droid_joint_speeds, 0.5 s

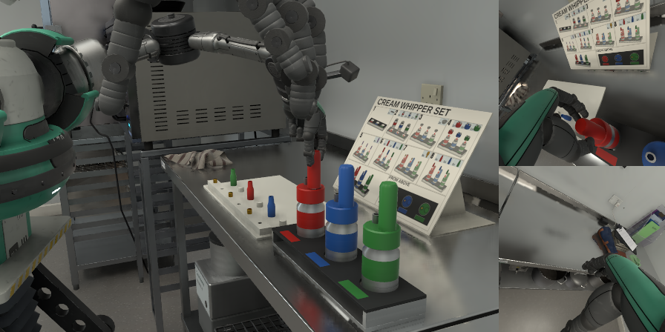R joints 121 96 -74 121 -91 100 -146, 339 -403 398, -1 0 -100, 98 -19 -1, 96, tips 15 -12 123, 21 106 124, 4 106 125, -13 107 122, -28 104 102. L joints 112 39 -109 98 72 -100 120, 523 222 207, 1 -1 -100, -41 -91 0, 32, tips 15 -23 124, 24 -70 125, 6 -71 125, -10 -40 66, -21 -39 60. Torso joints 347. Base. Camera 351 -692 426, 5 97 -25, 100 -6 -3

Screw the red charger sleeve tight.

[0.00, 0.00, 0.00, 0.00, 0.00, 0.00, 0.00, 0.00, 0.000, 0.000, 0.000, 0.000, 0.000, 0.000, 0.000, 0.000, 0.000, 0.000, 0.000, 0.000, 0.000, 0.000, 0.000, 0.00, -0.02, 0.00, -0.03, 0.01, -0.02, -0.02, 0.81, 0.000, -0.013, 0.000, 0.000, 0.012, 0.000, 0.000, 0.021, 0.000, 0.000, 0.000, 0.000, 0.000, 0.000, 0.000, 0.000, 0.000, 0.000, 0.000]
